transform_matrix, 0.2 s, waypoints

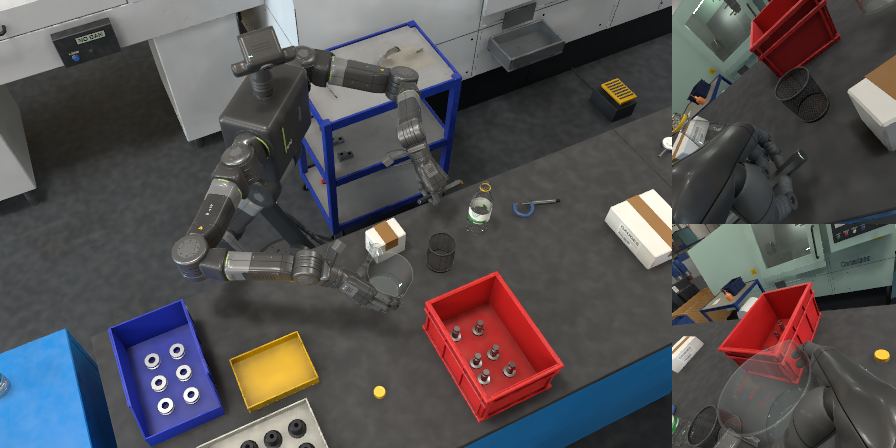R 501 -409 186, 41 74 -52, 80 -57 -18, 96, tips 14 -11 122, 20 121 113, 3 117 120, -13 113 118, -28 111 98. L 523 -44 94, 3 4 -100, -83 56 0, 1, tips 18 -35 105, 18 -58 108, 7 -45 63, -10 -42 56, -22 -42 51. Camera 752 -1236 1641, -24 53 -81, 93 36 -5
right matrix: 0.430 0.802 0.415 0.501 0.346 -0.571 0.745 -0.409 0.834 -0.177 -0.523 0.186; gripper: 0.096; thumb: 0.014 -0.011 0.122; index: 0.020 0.121 0.113; middle: 0.003 0.117 0.120; ring: -0.013 0.113 0.118; little: -0.028 0.111 0.098
left matrix: -0.558 -0.829 0.033 0.523 -0.828 0.559 0.042 -0.044 -0.054 -0.004 -0.999 0.094; gripper: 0.001; thumb: 0.018 -0.035 0.105; index: 0.018 -0.058 0.108; middle: 0.007 -0.045 0.063; ring: -0.010 -0.042 0.056; little: -0.022 -0.042 0.051

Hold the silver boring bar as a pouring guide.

right matrix: 0.453 0.824 0.340 0.503 0.331 -0.510 0.794 -0.362 0.828 -0.247 -0.504 0.203; thumb: 0.016 0.023 0.124; index: 0.020 0.110 0.118; middle: 0.004 0.097 0.123; ring: -0.012 0.110 0.119; little: -0.028 0.112 0.096
left matrix: -0.544 -0.839 0.026 0.530 -0.839 0.544 0.020 -0.035 -0.031 -0.011 -0.999 0.147; gripper: 0.000; thumb: 0.021 -0.056 0.093; index: 0.024 -0.037 0.093
